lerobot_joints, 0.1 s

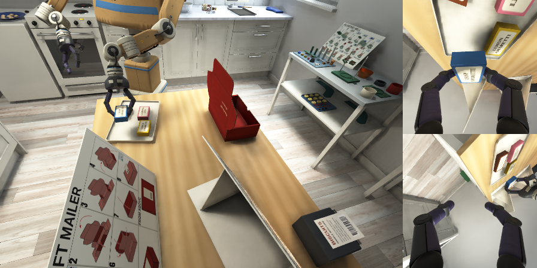R joints 28 37 -39 118 -51 -45 34, 441 -130 1005, 59 46 -66, 0 82 57, 60, tips 0 -39 146, 0 38 147. L joints 52 4 -43 50 -13 -71 -17, 624 216 949, 51 26 -82, -45 89 0, 44, tips 0 30 146, 0 -30 147. Torso joints 625. Base. Camera 1173 654 1465, -70 -12 -70, -23 97 6
{"right_j1.pos": 28.3, "right_j2.pos": 36.8, "right_j3.pos": -39.4, "right_j4.pos": 117.8, "right_j5.pos": -51.1, "right_j6.pos": -44.6, "right_j7.pos": 33.9, "right_grip.pos": 47, "right_thumb_x.pos": 0.0, "right_thumb_y.pos": -38.8, "right_thumb_z.pos": 146.2, "right_index_x.pos": 0.0, "right_index_y.pos": 37.6, "right_index_z.pos": 147.0, "left_j1.pos": 51.7, "left_j2.pos": 3.8, "left_j3.pos": -42.9, "left_j4.pos": 49.6, "left_j5.pos": -12.9, "left_j6.pos": -70.7, "left_j7.pos": -16.5, "left_grip.pos": 35, "left_thumb_x.pos": 0.0, "left_thumb_y.pos": 29.7, "left_thumb_z.pos": 145.6, "left_index_x.pos": 0.0, "left_index_y.pos": -30.4, "left_index_z.pos": 146.5, "t1.pos": 624.6, "forward.pos": 0.0, "left.pos": 0.0, "turn_left.pos": 0.0}

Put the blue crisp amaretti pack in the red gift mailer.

{"right_j1.pos": 27.1, "right_j2.pos": 36.3, "right_j3.pos": -38.8, "right_j4.pos": 117.1, "right_j5.pos": -50.1, "right_j6.pos": -44.6, "right_j7.pos": 31.9, "right_grip.pos": 47, "right_thumb_x.pos": 0.0, "right_thumb_y.pos": -38.6, "right_thumb_z.pos": 146.2, "right_index_x.pos": 0.0, "right_index_y.pos": 37.8, "right_index_z.pos": 146.6, "left_j1.pos": 51.7, "left_j2.pos": 3.6, "left_j3.pos": -43.5, "left_j4.pos": 48.6, "left_j5.pos": -12.7, "left_j6.pos": -69.8, "left_j7.pos": -16.3, "left_grip.pos": 23, "left_thumb_x.pos": 0.0, "left_thumb_y.pos": 14.2, "left_thumb_z.pos": 141.0, "left_index_x.pos": 0.0, "left_index_y.pos": -6.6, "left_index_z.pos": 139.6, "t1.pos": 631.5, "forward.pos": -0.1, "left.pos": -0.3, "turn_left.pos": 0.0}
